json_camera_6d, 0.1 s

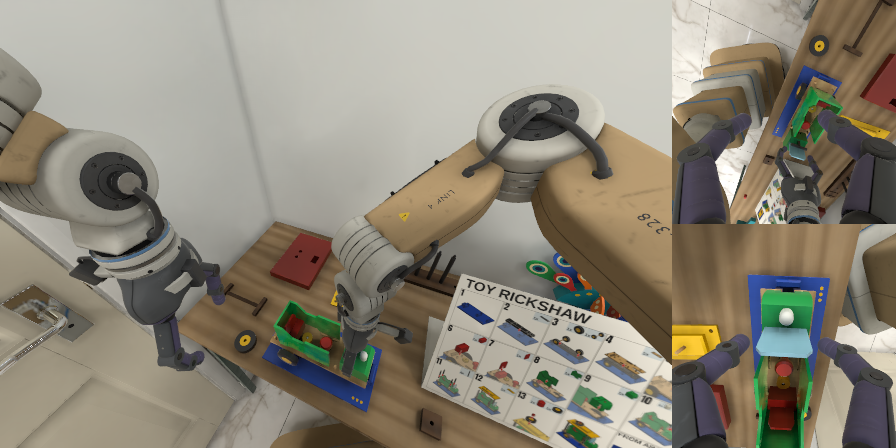R 44 258 474, 1 73 68, -39 63 -67, 67, tips 0 -42 146, 0 41 146. L -182 142 317, 1 75 66, -4 -66 75, 65, tips 0 42 146, 0 -40 147. Base. Head -7 41. Camera 1411, 0 -75 -66
{"right": {"position": [0.044, 0.258, 0.474], "rotation": [0.920, 0.257, -0.295, -0.391, 0.632, -0.669], "gripper": 0.067, "thumb": [0.000, -0.042, 0.146], "index": [0.000, 0.041, 0.146]}, "left": {"position": [-0.182, 0.142, 0.317], "rotation": [-0.999, 0.033, -0.026, -0.041, -0.662, 0.749], "gripper": 0.065, "thumb": [0.000, 0.042, 0.146], "index": [0.000, -0.040, 0.147]}, "base": [0.000, 0.000, 0.000], "head": [-0.125, 0.715]}

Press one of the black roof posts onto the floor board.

{"right": {"position": [0.046, 0.245, 0.463], "rotation": [0.927, 0.242, -0.287, -0.375, 0.644, -0.667], "gripper": 0.060, "thumb": [0.000, -0.038, 0.146], "index": [0.000, 0.035, 0.146]}, "left": {"position": [-0.182, 0.142, 0.317], "rotation": [-0.999, 0.032, -0.027, -0.041, -0.663, 0.748], "gripper": 0.066, "thumb": [0.000, 0.042, 0.146], "index": [0.000, -0.041, 0.147]}, "base": [0.000, 0.000, 0.000], "head": [-0.127, 0.716]}
